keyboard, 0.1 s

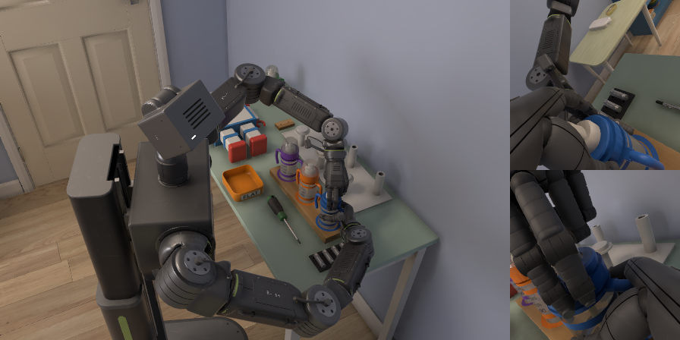R 226 1074 1004, -68 42 60, 66 0 75, 48, tips 13 10 104, 17 69 105, 3 72 106, -11 73 102, -23 68 92. L 224 1016 1008, 0 100 1, -5 -1 100, 57, tips 13 -14 105, 19 -83 105, 6 -84 105, -8 -34 55, -18 -33 50. Base. Camera 1147, 0 67 74, 100 0 0

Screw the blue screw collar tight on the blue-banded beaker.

R> x15 L> e2 x4 index 0 4 1 middle 0 2 0
